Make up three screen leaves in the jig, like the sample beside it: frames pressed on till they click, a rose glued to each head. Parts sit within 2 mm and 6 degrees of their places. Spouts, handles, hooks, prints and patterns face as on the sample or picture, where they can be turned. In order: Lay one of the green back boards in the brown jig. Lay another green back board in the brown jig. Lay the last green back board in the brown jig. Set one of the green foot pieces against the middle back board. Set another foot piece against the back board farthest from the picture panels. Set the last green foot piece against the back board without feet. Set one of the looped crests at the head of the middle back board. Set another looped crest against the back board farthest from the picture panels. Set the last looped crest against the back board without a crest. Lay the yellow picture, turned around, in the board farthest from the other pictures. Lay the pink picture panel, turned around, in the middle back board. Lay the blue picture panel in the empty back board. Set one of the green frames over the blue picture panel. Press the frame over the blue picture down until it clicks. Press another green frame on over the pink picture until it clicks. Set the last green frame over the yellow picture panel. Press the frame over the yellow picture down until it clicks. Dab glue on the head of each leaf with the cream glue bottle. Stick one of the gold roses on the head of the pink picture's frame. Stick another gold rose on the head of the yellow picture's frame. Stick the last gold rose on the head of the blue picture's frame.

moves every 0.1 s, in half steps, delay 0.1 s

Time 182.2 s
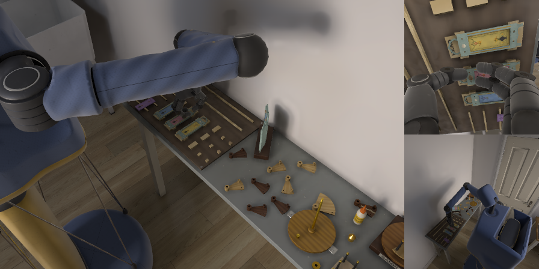C549 R471799536500600500411500454015t500481658i515517660m485518660e520663453

R551492409e521490394
R553496410e515492393
R553498410e511496393
R551502409e507498394
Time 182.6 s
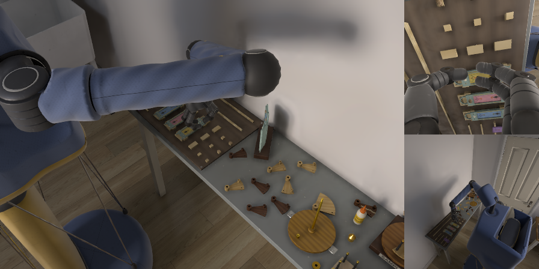C549 R483797516500600500411500454015t500481658i515517660m485518660e524659430

R549506411e502500400
R543512423e498502413
R536514436e498506431
R523516460
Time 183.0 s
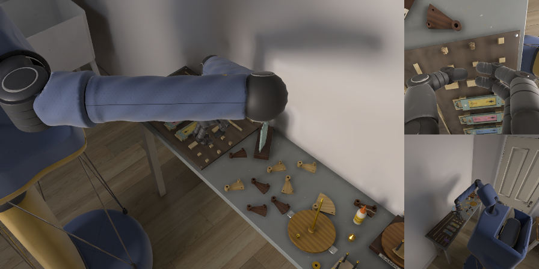C549 R494799497500600500411500454015t500481658i515517660m485518660e524659409

R511520479
R501514492
hold
hold
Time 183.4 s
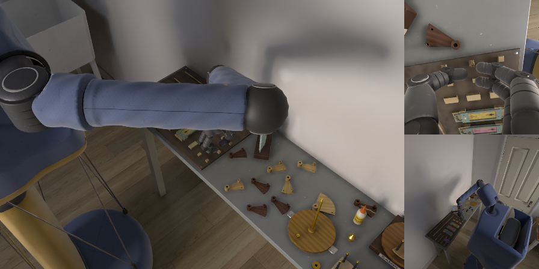C549 R498803491500600500411500454015t500481658i515517660m485518660e524661403

hold
R498504500500498500500
R498512502
R498514502
